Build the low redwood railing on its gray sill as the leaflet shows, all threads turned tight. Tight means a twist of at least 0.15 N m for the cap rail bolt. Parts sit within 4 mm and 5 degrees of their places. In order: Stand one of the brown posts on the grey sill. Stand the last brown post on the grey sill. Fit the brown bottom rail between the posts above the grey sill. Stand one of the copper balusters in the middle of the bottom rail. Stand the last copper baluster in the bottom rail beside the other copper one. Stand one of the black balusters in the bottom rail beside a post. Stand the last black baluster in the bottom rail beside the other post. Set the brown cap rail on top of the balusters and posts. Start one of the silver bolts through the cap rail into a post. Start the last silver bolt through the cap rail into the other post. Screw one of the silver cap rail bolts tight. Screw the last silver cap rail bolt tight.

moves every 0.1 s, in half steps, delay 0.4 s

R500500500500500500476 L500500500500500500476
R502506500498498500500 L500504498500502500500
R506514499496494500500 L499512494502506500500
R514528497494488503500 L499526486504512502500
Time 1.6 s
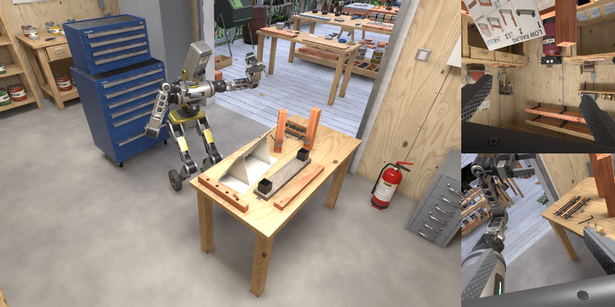C537 R453691675588523540534526410110e381742629 L553683705522537410596477514110e552724790

R521544492490482503500 L498540480506518501500
R527560491486476503500 L497552474508526501500
R531570491482472504500 L497562470510532503500
R533576489480468506500 L497568468510532503500
R535578487482468506500 L497570468510534503500
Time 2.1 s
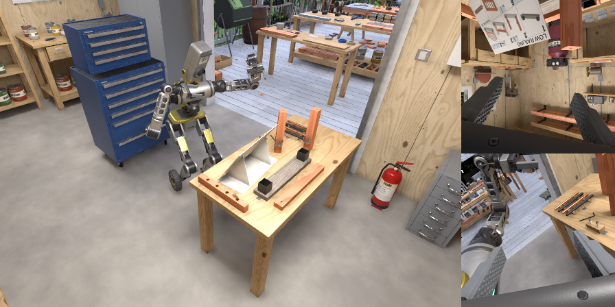C537 R456697674584527547542522412086e384747630 L552688702514540409597477505086e552728789

R535580487482468504500 L497570468510534503500
R533580487480470504500 L497570468510534503500
R533578487480470504500e533518513 L497568468510534503500
R533578487480468506500 L497568470510534501500
R533578485480468506500 L499568472510532501500e509482487
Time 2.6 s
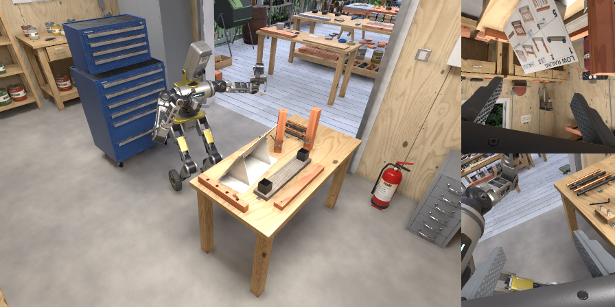C537 R465717671567539564565511425086e391758635 L552707693484548414594481472086e552736786

R533576485480470504500 L499568472510532503500e514504460
R529572485482472504500e517486492 L499570472512534503500
R525562488484474504500e509476485 L497572470512534503500
R519546488488482503500e507476487 L497570470512534503500
R513530493492488501500e505482491 L497568472510534501500
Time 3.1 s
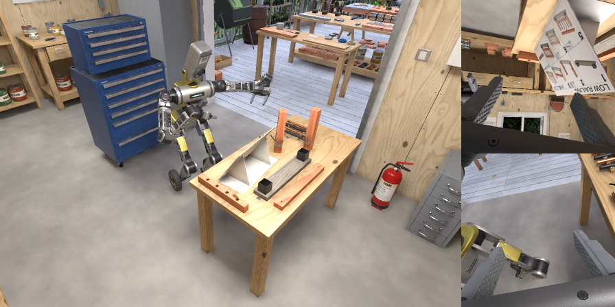C537 R474739667544553572585503447086e400761638 L551725685458555428581487443086e554734782

R508516495494494501500 L500562476510530501500
L500554480508526501500
R500500500 L500540484506520501500
R500500500 L499526490504512502500
L499514494502506500500
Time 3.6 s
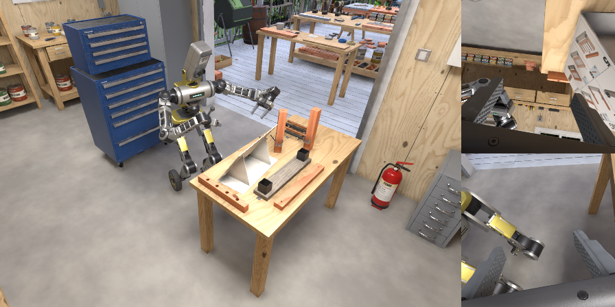C537 R478750665531561573592500461086e402756635 L551744678437560452559497419086e556743761

hold
hold
hold
R500498500 L500498500
R500490500e500490500 L500490500e500490500
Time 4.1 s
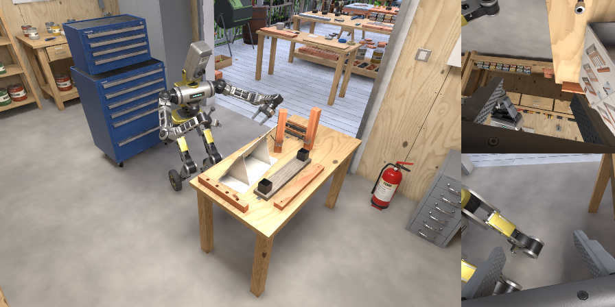C537 R479751665531562572592500461086e402756635 L550751675431561461549500413086e556745754

R500478500e498478500 L500478500e500478500
R500468500e498468500 L500468500e500468500
R500462500e500462500 L500462500e500462498
R500454500e502456498 L500454500e502456498
R500448500e502454498 L500448500e502454496
R500452500e502454498 L500452502e502454498
